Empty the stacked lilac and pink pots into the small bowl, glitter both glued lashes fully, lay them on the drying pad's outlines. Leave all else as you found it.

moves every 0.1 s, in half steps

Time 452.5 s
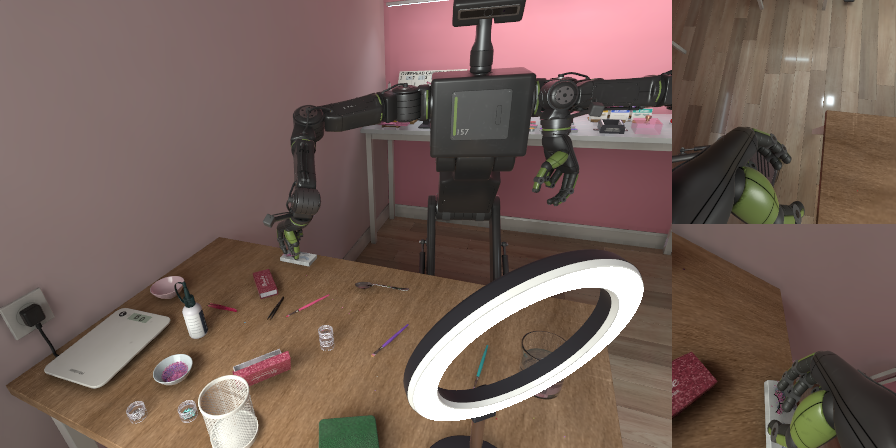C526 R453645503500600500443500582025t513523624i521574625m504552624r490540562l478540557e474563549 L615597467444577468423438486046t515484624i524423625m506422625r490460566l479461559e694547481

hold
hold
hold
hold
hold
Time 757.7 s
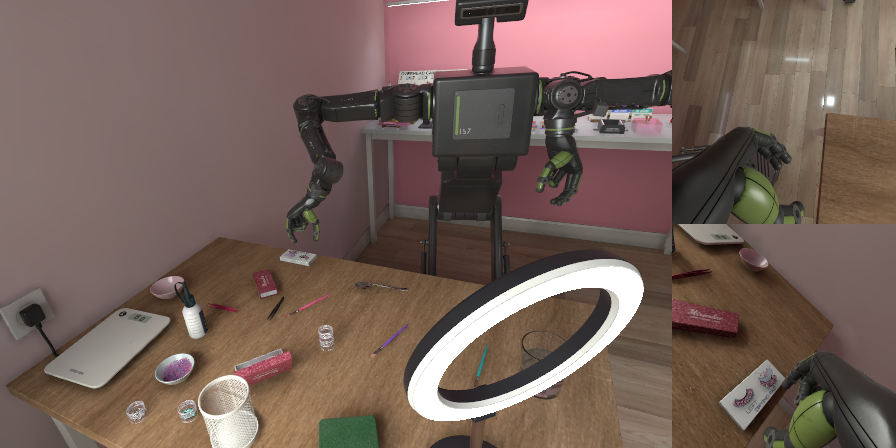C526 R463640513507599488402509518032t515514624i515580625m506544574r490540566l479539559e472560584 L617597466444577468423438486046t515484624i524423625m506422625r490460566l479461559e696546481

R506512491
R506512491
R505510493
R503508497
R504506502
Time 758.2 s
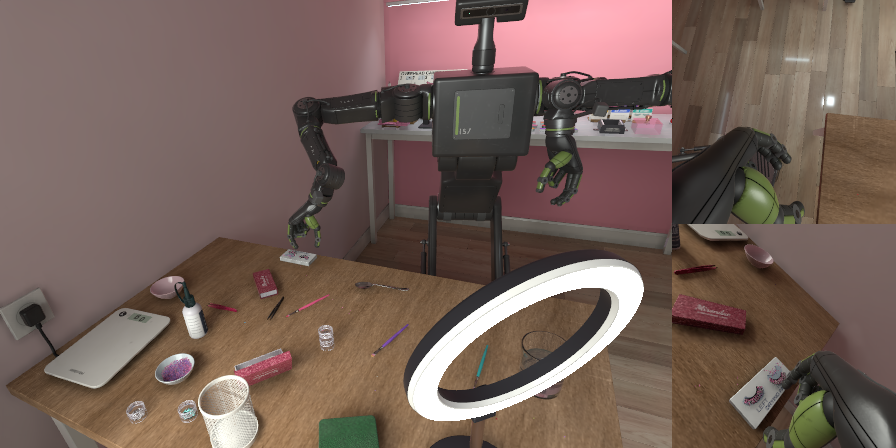C526 R464643511507599488402509518032t515514624i515580625m506544574r490540566l479539559e472562580 L617597466444577468423438486046t515484624i524423625m506422625r490460566l479461559e696546481

R504506502
hold
hold
hold
hold
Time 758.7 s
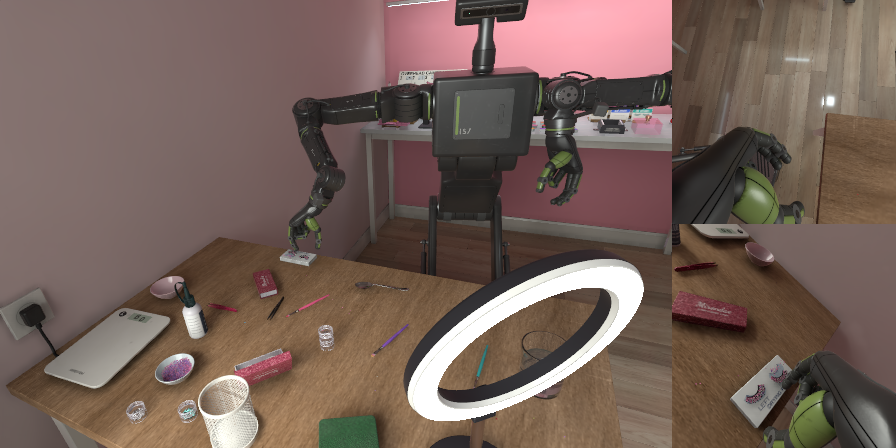C526 R464644511507599488402509518032t515514624i515580625m506544574r490540566l479539559e472562580 L617597466444577468423438486046t515484624i524423625m506422625r490460566l479461559e696546481

hold
R502498501
hold
R502500501
hold
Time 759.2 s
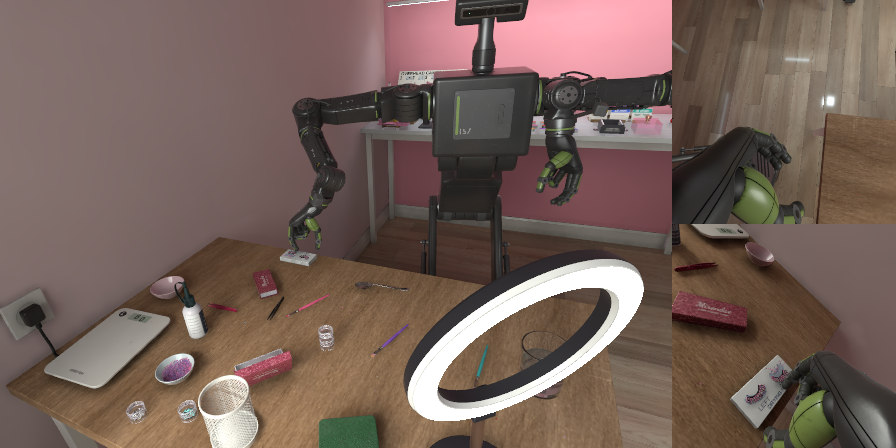C526 R464645511507599488402509518032t515514624i515580625m506544574r490540566l479539559e472562580 L617597466444577468423438486046t515484624i524423625m506422625r490460566l479461559e696546481

hold
R503498503
R503500503
R502500501
hold
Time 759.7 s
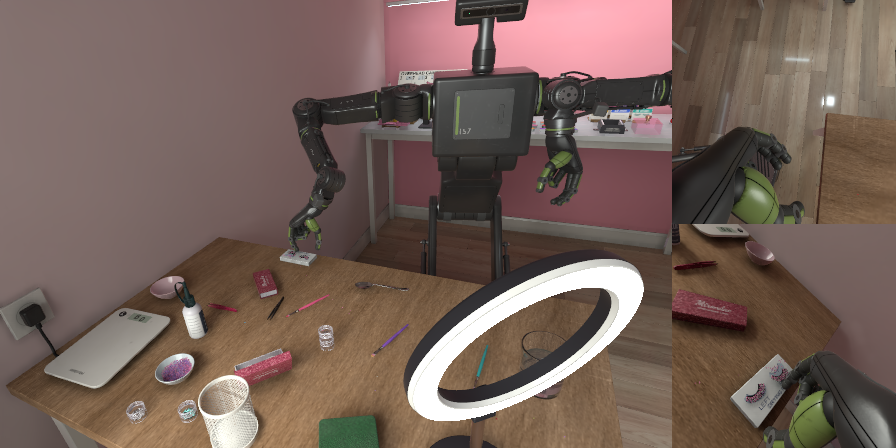C526 R464645511507599488402509518032t515514624i515580625m506544574r490540566l479539559e472562579 L617597466444577468423438486046t515484624i524423625m506422625r490460566l479461559e696546481

R502498501
hold
R501500503
hold
R502496501
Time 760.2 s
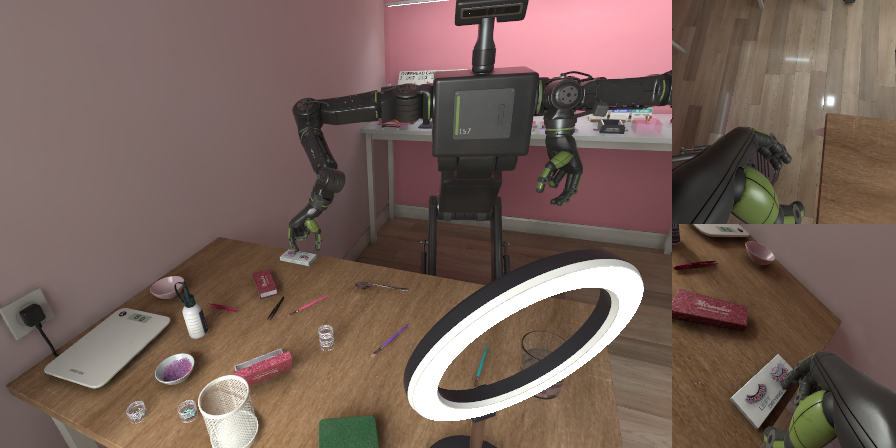C526 R464646511507599488402509518032t515514624i515579625m506544574r490540566l479539559e472562579 L617597466444577468423438486046t515484624i524423625m506422625r490460566l479461559e696546481

hold
hold
hold
R504498502
hold
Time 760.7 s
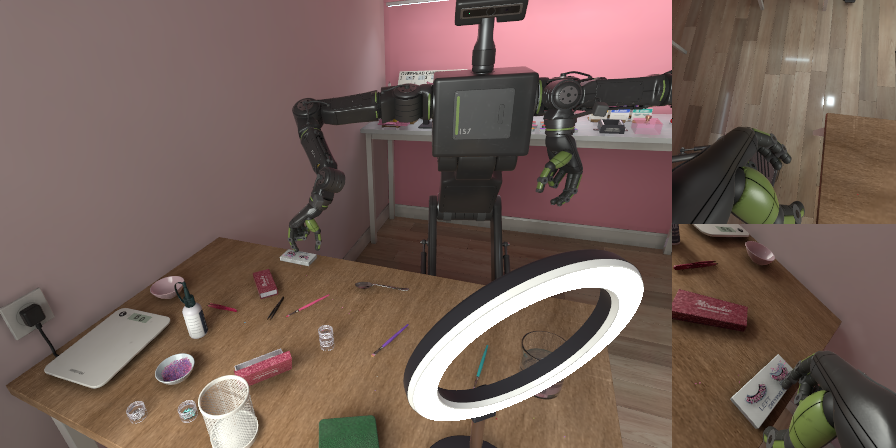C526 R464646511507599488402509518032t515514624i515580625m506544574r490540566l479539559e472562579 L617597466444577468423438486046t515484624i524423625m506422625r490460566l479461559e696546481

hold
Ri500499500
hold
hold
hold
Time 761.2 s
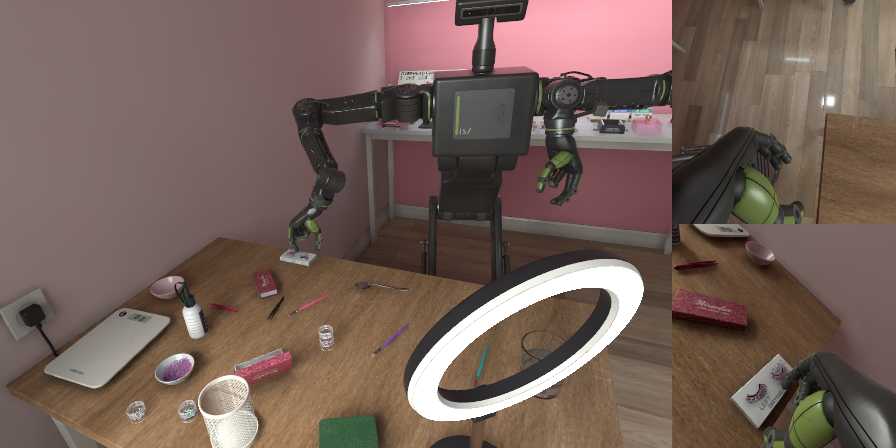C526 R464646511507599488402509518032t515514624i515580625m506544574r490540566l479539559e472562579 L617597466444577468423438486046t515484624i524423625m506422625r490460566l479461559e696546481

hold
hold
hold
hold
Ri500499500
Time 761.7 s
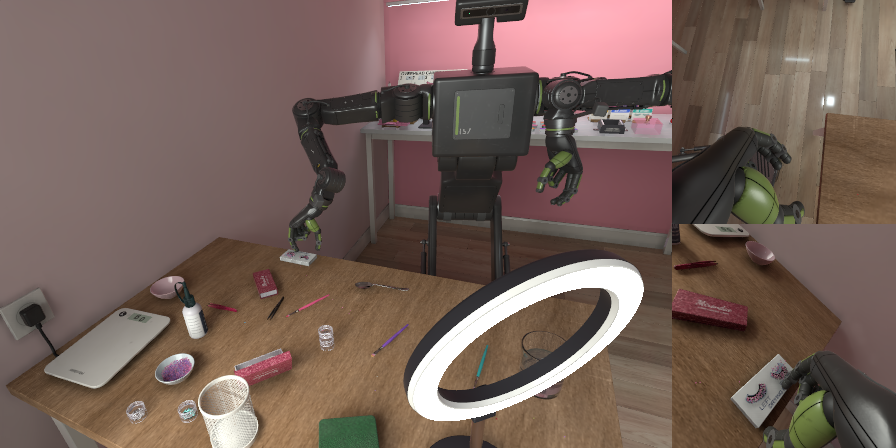C526 R464646511507599488402509518032t515514624i515580625m506544574r490540566l479539559e472562579 L617597466444577468423438486046t515484624i524423625m506422625r490460566l479461559e696546481

hold
hold
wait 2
Ri499498499
hold
Ri500499500
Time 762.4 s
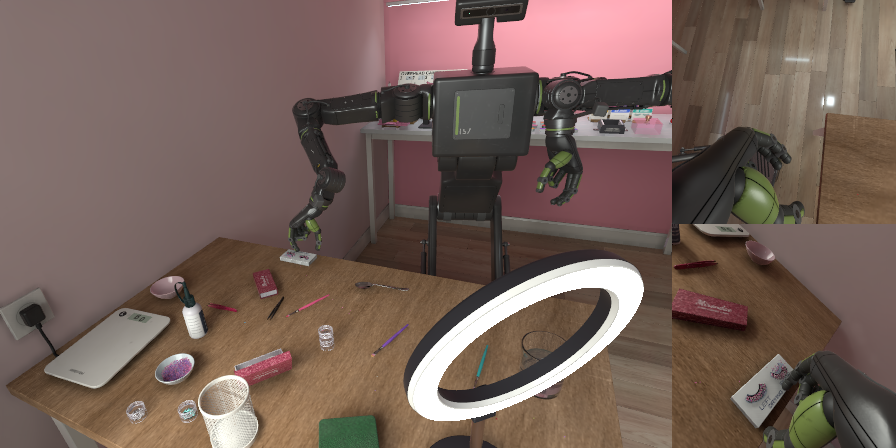C526 R464646511507599488402509518031t515514624i514578625m506544574r490540566l479539559e472562579 L617597466444577468423438486046t515484624i524423625m506422625r490460566l479461559e696546481

Ri500501500
hold
Ri500501500
hold
hold
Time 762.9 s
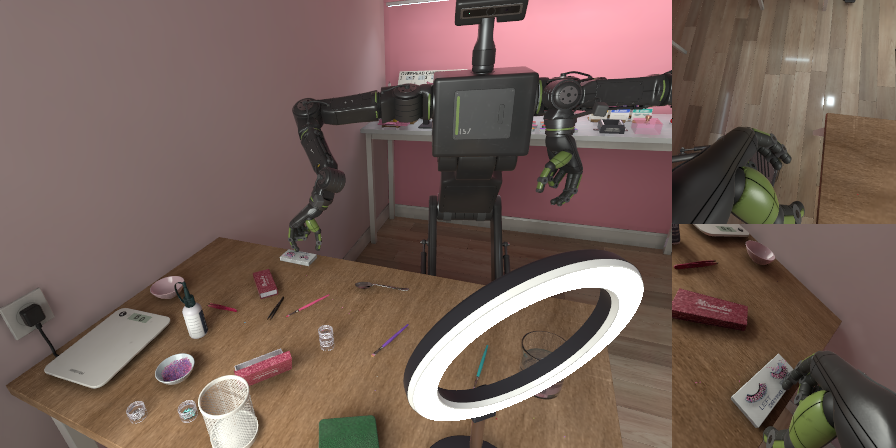C526 R464646511507599488402509518032t515514624i515579625m506544574r490540566l479539559e472562579 L617597466444577468423438486046t515484624i524423625m506422625r490460566l479461559e696546481

hold
hold
hold
hold
hold
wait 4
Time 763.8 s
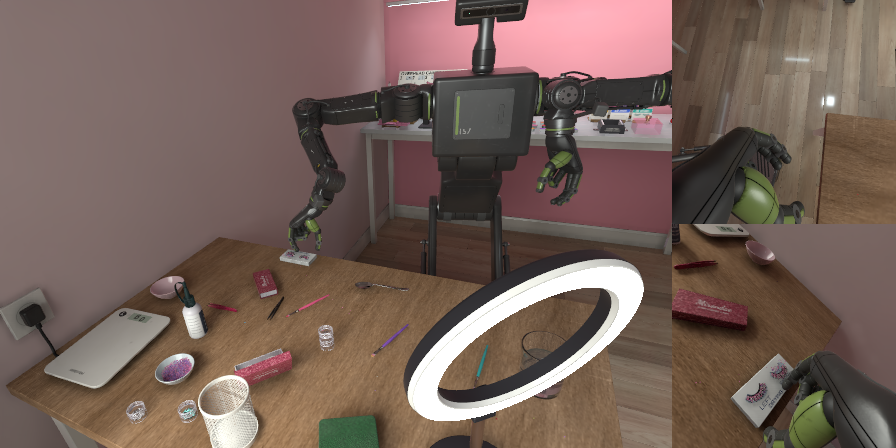C526 R464646511507599488402509518032t515514624i515579625m506544574r490540566l479539559e472562579 L617597466444577468423438486046t515484624i524423625m506422625r490460566l479461559e696546481

hold
hold
hold
hold
hold
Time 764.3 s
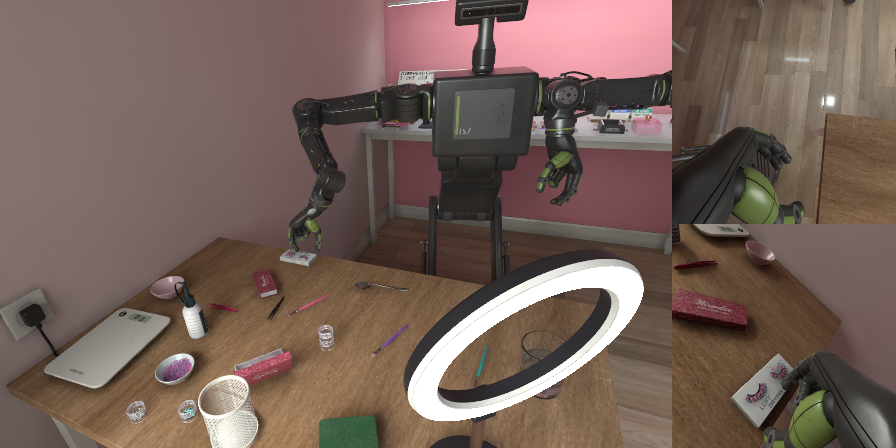C526 R464646511507599488402509518032t515514624i515579625m506544574r490540566l479539559e472562579 L617597466444577468423438486046t515484624i524423625m506422625r490460566l479461559e696546481

hold
hold
hold
hold
hold
